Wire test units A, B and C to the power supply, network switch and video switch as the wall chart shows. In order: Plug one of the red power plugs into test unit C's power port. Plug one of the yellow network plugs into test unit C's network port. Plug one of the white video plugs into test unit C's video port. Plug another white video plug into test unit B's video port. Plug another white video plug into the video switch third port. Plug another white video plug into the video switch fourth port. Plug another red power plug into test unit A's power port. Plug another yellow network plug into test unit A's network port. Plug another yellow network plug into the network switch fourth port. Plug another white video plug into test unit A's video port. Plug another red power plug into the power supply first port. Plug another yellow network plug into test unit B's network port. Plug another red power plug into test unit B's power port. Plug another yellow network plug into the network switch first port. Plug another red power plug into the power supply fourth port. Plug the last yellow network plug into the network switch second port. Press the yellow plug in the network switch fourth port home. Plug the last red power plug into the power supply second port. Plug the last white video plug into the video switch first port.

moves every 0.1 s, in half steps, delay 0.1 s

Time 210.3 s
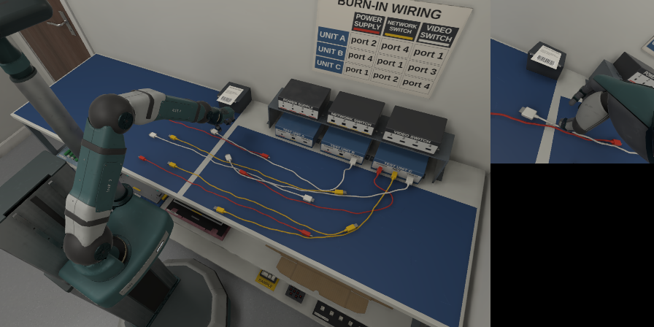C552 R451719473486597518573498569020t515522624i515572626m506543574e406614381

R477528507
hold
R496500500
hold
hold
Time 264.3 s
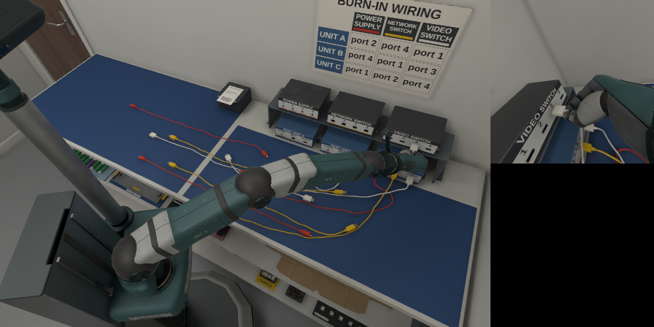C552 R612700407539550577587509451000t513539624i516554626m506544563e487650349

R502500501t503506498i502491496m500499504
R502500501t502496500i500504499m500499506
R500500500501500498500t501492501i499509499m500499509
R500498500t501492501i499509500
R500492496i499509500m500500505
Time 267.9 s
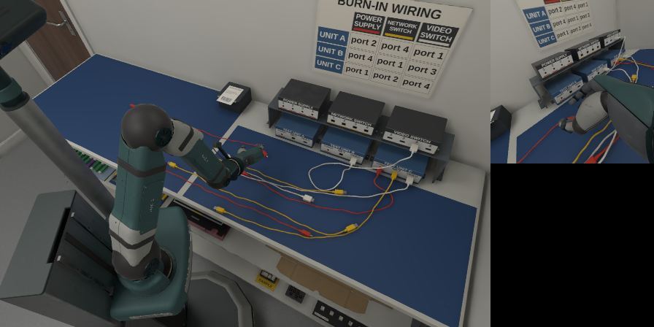C552 R477709432490551585599500512022t515521624i515572625m507543574e436602356

R453510501
hold
R495500502
hold
B500500499
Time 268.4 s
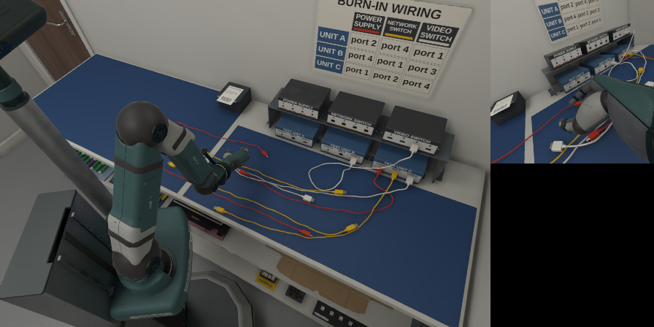C552 R466711431484551584598500519022t515521624i515572625m507543574e434603358

B500500493
B500500481
B500500467
B500500455
R503500499 B500500444
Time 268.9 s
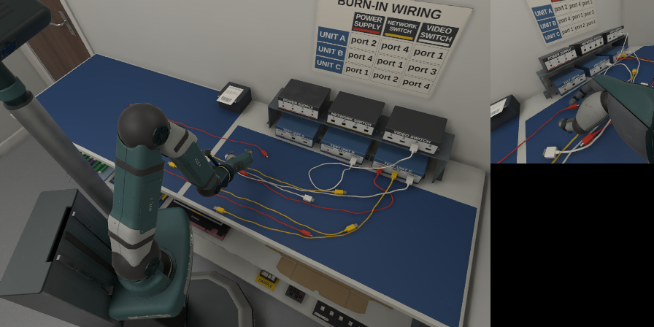C552 R474711426490551585599500512022t515521624i515572625m507543574e437603355

B500500436
B500500430
B500500426
B500500425
B500500428
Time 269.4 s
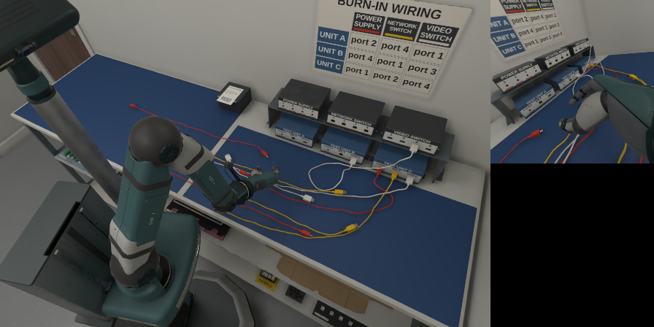C552 R499711403512551585599500486022t515521624i515572625m507543574e445603343

B500500433
B500500440
B500500449
B500500460
B500500472
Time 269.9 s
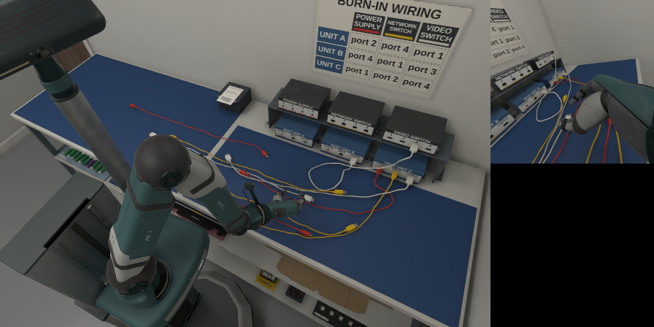C552 R514711379530551580594500465022t515521624i515572625m507543574e449603333

B500500486
R499500502 B505500496
B516500501
R503500499500500500500 B525500501
B525500500
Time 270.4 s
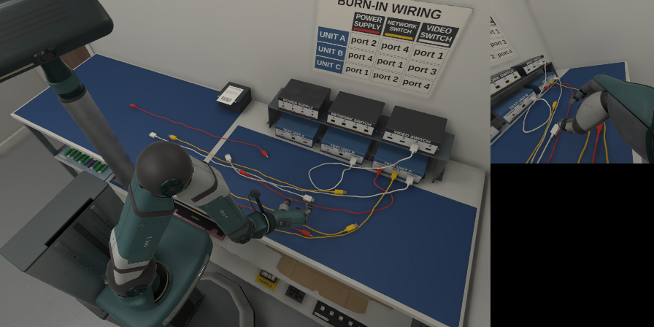C552 R519711371534551579592500460022t515521624i515572625m507543574e452603329

B514500501
B503500506
B499500517
R498500499 B499500531
B500500544
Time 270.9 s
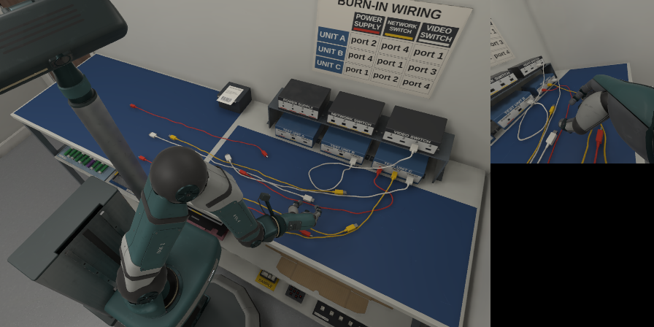C552 R524711371532551580593500462022t515521624i515572625m507543574e457603327

R499500502 B500500554
B500500563
R499500502 B500500569
R497500501500500500500 B500500573
B500500574
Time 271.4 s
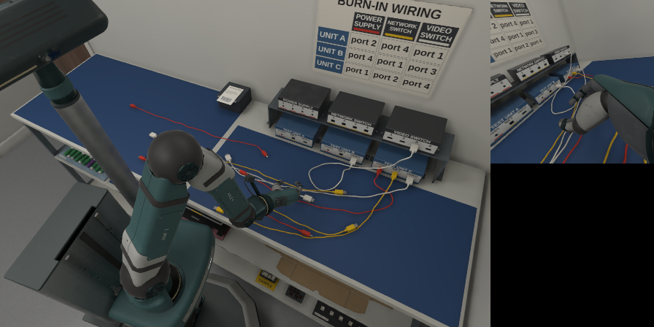C552 R507711398512551585599500486022t515521624i515572625m507543574e452603341

B500500573
B500500570
B500500564
B500500556
B500500546
